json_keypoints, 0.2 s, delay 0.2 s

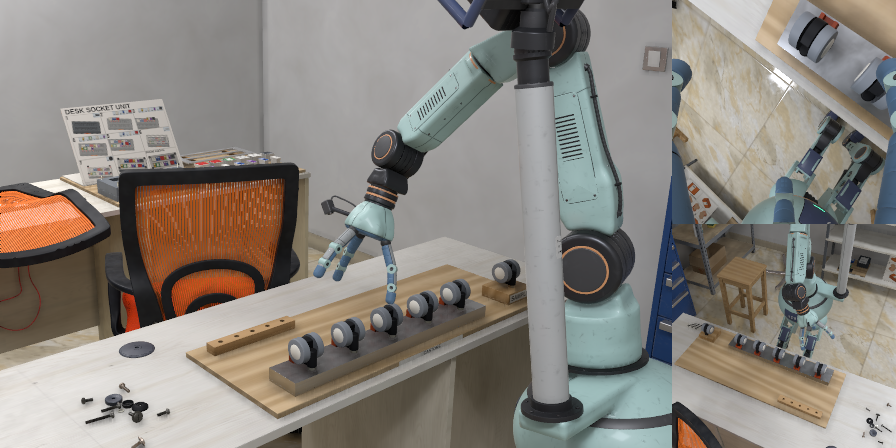R 321 216 217, 0 46 -89, 1 -89 -46, 142, tips 0 -82 146, 72 41 147, -71 41 147. Base. Camera -651 1129 748, 71 -64 -30, -67 -75 2
{"arm": {"points": [320.9, 160.9, 323.9, 320.4, 287.7, 254.0, 321.3, 143.4, 180.2], "thumb": [0.0, -82.2, 146.5], "index": [71.5, 40.9, 146.6], "middle": [-71.0, 41.3, 146.6]}, "base": [0.0, 0.0, 0.000]}

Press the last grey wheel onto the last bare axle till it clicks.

{"arm": {"points": [273.1, 170.7, 389.7, 271.7, 259.4, 275.2, 273.6, 97.7, 264.6], "index": [71.5, 40.9, 146.7], "middle": [-70.6, 41.4, 146.5]}, "base": [-0.1, 0.0, 0.000]}
